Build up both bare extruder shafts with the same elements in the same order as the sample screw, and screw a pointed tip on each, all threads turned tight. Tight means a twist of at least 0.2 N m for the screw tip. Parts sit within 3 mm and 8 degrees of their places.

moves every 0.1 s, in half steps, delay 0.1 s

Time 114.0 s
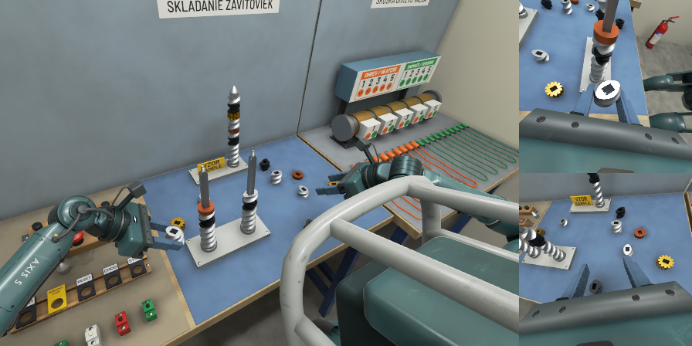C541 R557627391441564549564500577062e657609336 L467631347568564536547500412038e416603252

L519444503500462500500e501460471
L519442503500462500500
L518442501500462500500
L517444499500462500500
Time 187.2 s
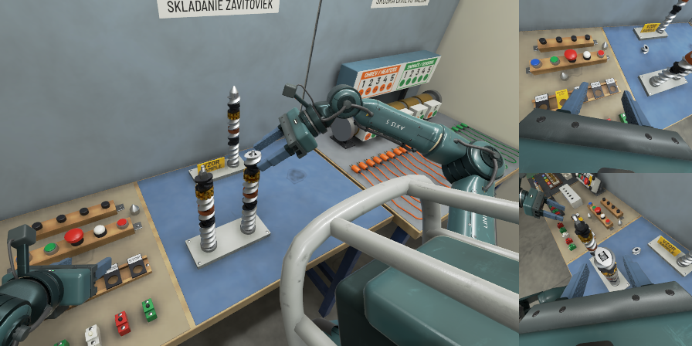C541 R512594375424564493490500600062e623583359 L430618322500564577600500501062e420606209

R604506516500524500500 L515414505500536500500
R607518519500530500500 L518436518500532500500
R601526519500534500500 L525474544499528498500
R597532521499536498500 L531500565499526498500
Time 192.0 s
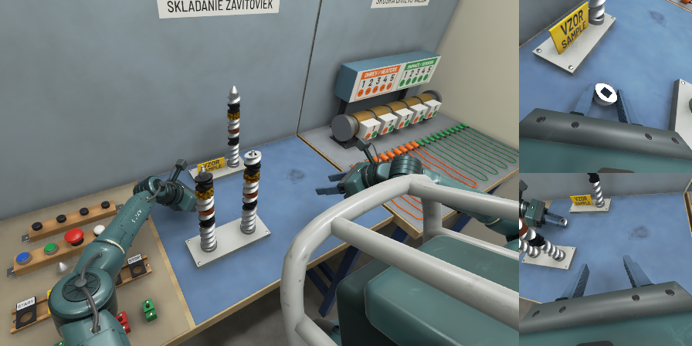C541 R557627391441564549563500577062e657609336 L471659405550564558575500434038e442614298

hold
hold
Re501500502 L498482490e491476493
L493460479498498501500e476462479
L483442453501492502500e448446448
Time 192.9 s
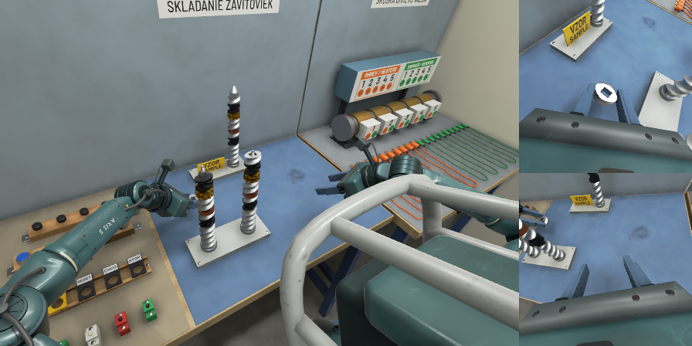C541 R557627391441564549563500577062e657609336 L466646387544564562581501442038e429600283

L473472398500478500500
L473470398498476501500
L475468402498474501500e488446397
L475462408498468501500e491464400
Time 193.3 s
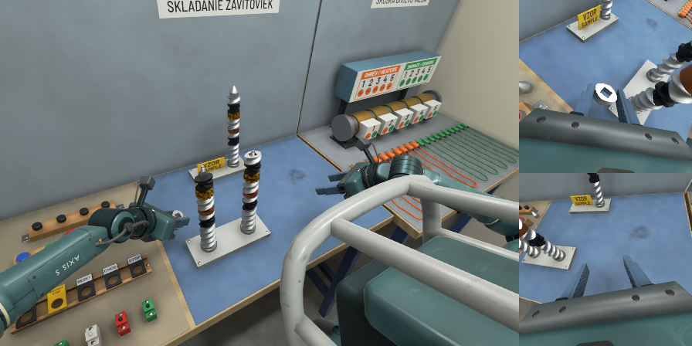C541 R557627391441564549563500577062e657609336 L461639366534564569590500456038e422586261

L479458418500464500500e494480405
L486456434500462500500e495496424
L491454447501460502500e495508446
L495450461499460503500e495510467
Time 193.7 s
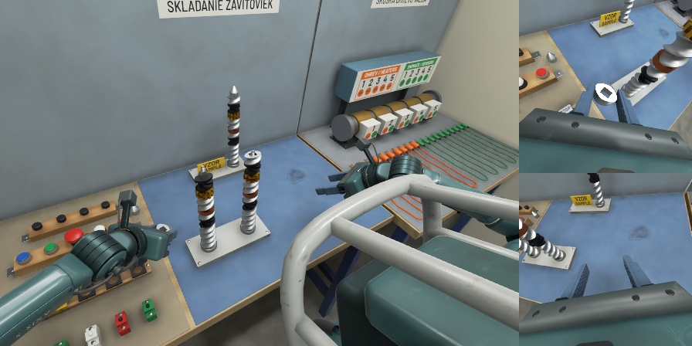C541 R557627391441564549563500577062e657609336 L457631349516564575598499480038e420582241

L500450470501460502500e499502487
L506452478500462500500e509482505
L513450484500462500500
L519452488500462500500
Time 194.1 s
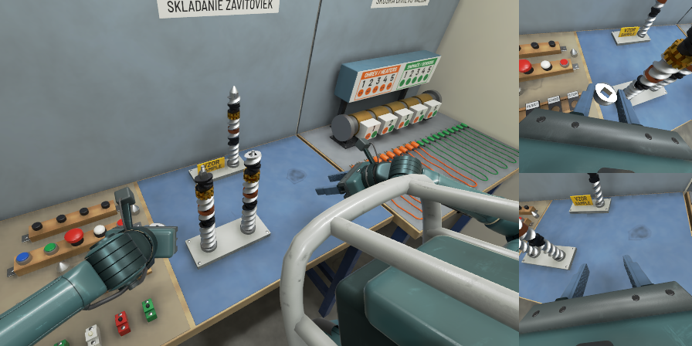C541 R557627391441564549563500577062e657609336 L458621342494564576600500508038e420581237

L524454490501462502500
L531454492501462502500
L537454491500462500500
L543456493500460500500e566426551
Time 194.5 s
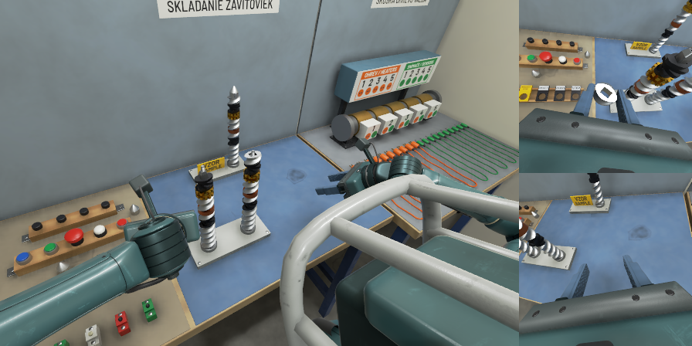C541 R557627391441564549564500577062e657609336 L464611340473564572594500535038e427569244

L547458498500460500500e576426553
L552458505501462502500e584434556
L556462509500464500500e587444559
L557464518500464500500e592454562
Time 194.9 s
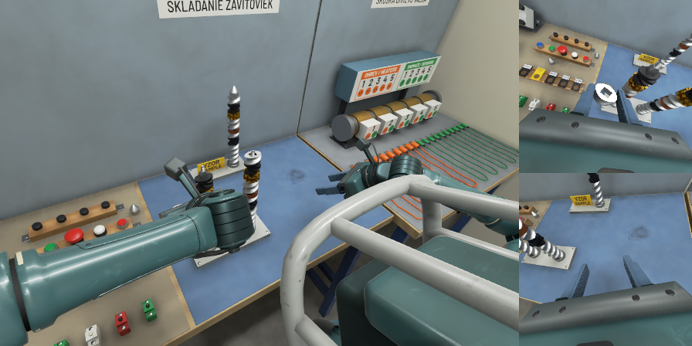C541 R557627391441564549564500577062e657609336 L475602340453564561580500561038e443554256

L554468525501462502500e595466563
L554470536503462501500e598478566
L549474545502466499500e594490565
L539482542500472500500
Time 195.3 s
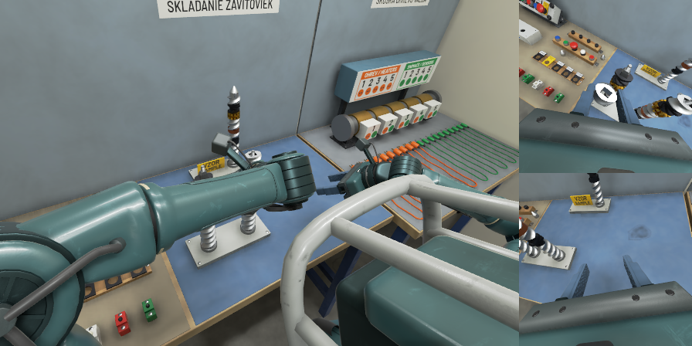C541 R557627391441564549564500577062e657609336 L488595347437564544557500582038e468546273

L524488533501480502500
L512494519
L503498507500498500500
hold
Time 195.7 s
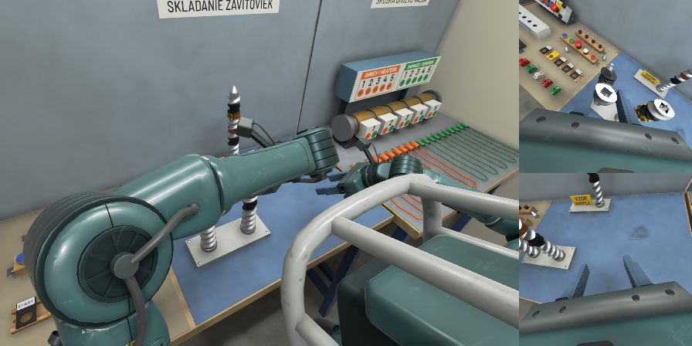C541 R557627391441564549563500577062e657609336 L491594352433564538549500587038e476547279

hold
L492482506
L480464510
L468456517
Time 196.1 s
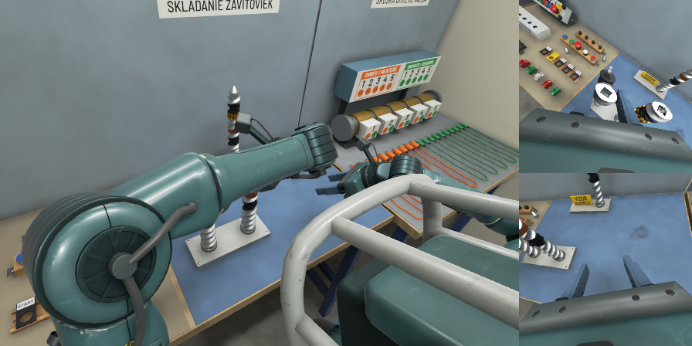C541 R557627391441564549563500577062e657609336 L490591353433564538549500587038e475547278

L463462522
L460480525
L464498523
L476512514
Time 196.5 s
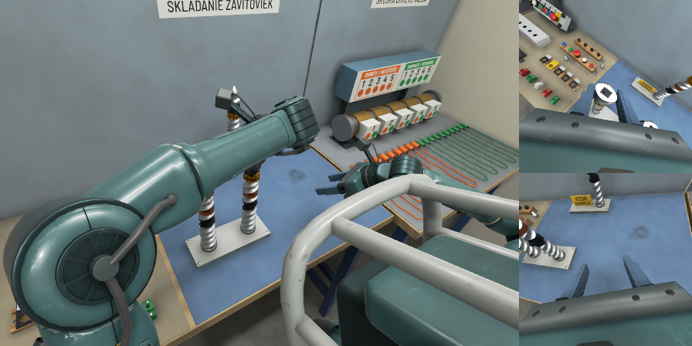C541 R557627391441564549564500577062e657609336 L482585358433564538549500587038e472547278

L489520505
L498524501
L500524500
L500524500
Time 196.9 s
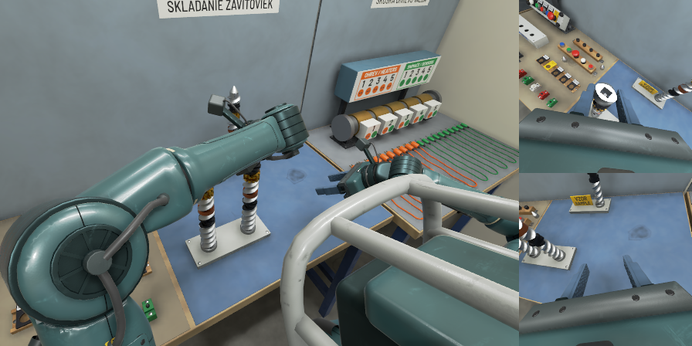C541 R557627391441564549564500577062e657609336 L480590359433564538550500587038e470549279

L500524500
L500522500
L502522499
L502514499
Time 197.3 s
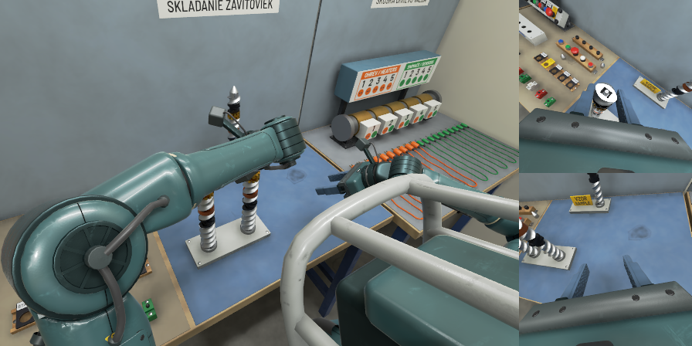C541 R557627391441564549564500577062e657609336 L480594359433564538550500587038e469550280

hold
hold
L502502499499500498524
hold
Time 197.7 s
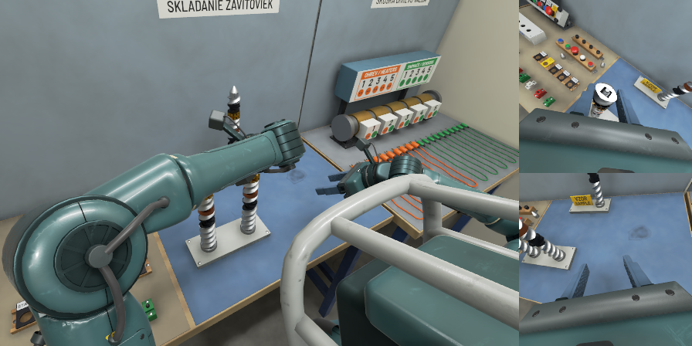C541 R557627391441564549563500577062e657609336 L480595359433564538549500587039e469550281

hold
hold
hold
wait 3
L515496485500500500481
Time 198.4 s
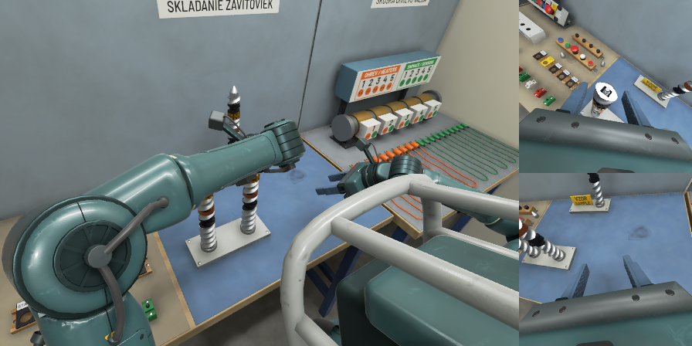C541 R557627391441564549563500577062e657609336 L480595359434564538550500587062e469550281

L531494470497502499500
L529500454495504493500
L511514442494506490500
L477532434491508484500
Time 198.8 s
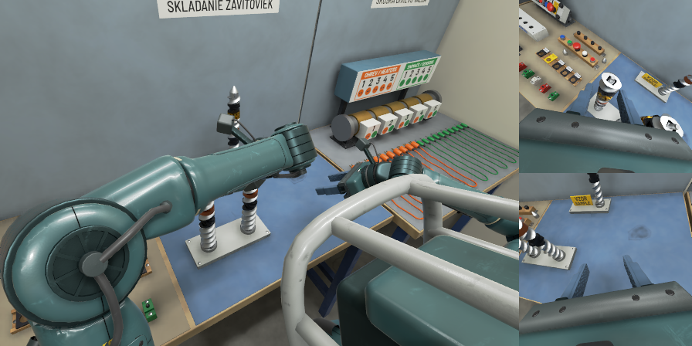C541 R557627391441564549563500577062e657609336 L485595353435566538551500586043e469549278

L452546435487512479500e412512443
R500500500 L433554448484514476500
L422558458483514479500
L416560474483512479500
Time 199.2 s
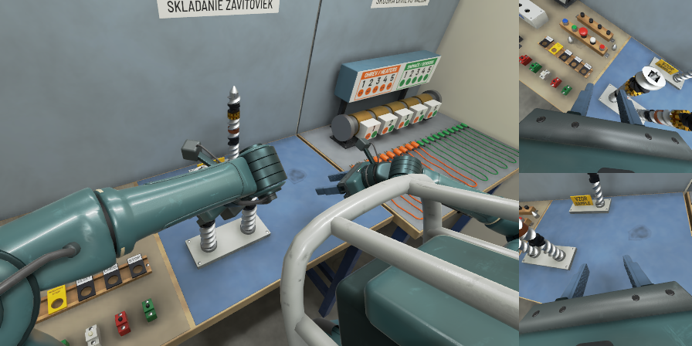C541 R557627391441564549563500577062e657609336 L476603340448577537558500581043e452551267

L412558486483512479500
L412556495483512481500
L409554500484510483500
L411554504484510483500e455552475
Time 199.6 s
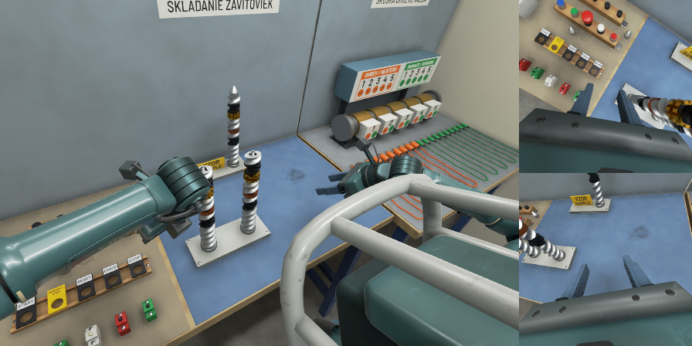C541 R557627391441564549563500577062e657609336 L455617337465589530566500575043e431567257

L410554507484510483500e465548482
L412552506485512485500e469546489
L411550504485512485500
L410550502485510485500
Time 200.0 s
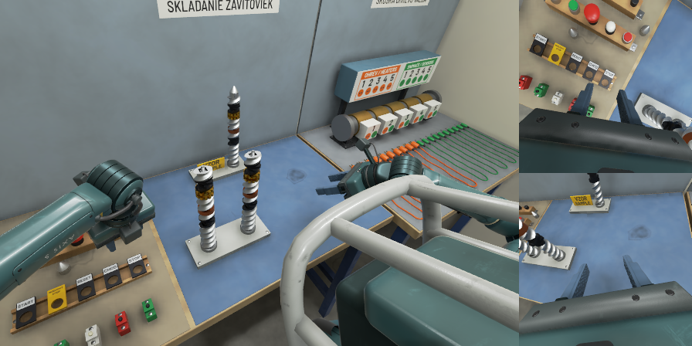C541 R557627391441564549563500577062e657609336 L436628338479595522572500569043e424577254

L409550500483510485500
L411550500484512487500
L411550500484512487500
L411550500484512487500
